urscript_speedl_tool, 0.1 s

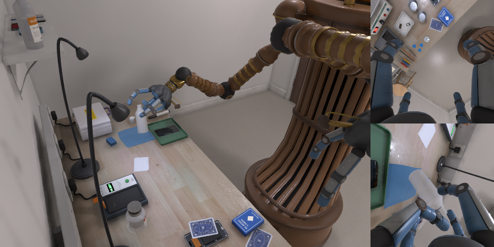R -205 668 1065, -71 50 -50, -64 -75 16, 21, tips 0 34 122, 32 0 177, 0 75 179, -30 0 176. L 395 444 423, 0 100 0, -49 0 87, 195, tips 0 110 179, 110 0 179, 0 -110 179, -110 0 179. Camera 1552, 0 56 83, 100 -1 0

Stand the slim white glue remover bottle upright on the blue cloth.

speedl(in_tool([-0.068, 0.022, 0.075, 0.11, -0.27, -1.08]), a=5) # right
rq_move(227) # right
set_thumb([0.000, 0.000, 0.000]) # right
set_index([0.000, 0.000, 0.000]) # right
set_middle([0.000, 0.000, 0.000]) # right
set_ring([0.000, 0.000, 0.000]) # right
speedl(in_tool([0.000, 0.000, 0.000, 0.00, 0.00, 0.00]), a=5) # left
rq_move(0) # left
set_thumb([0.000, 0.000, 0.000]) # left
set_index([0.000, 0.000, 0.000]) # left
set_middle([0.000, 0.000, 0.000]) # left
set_ring([0.000, 0.000, 0.000]) # left
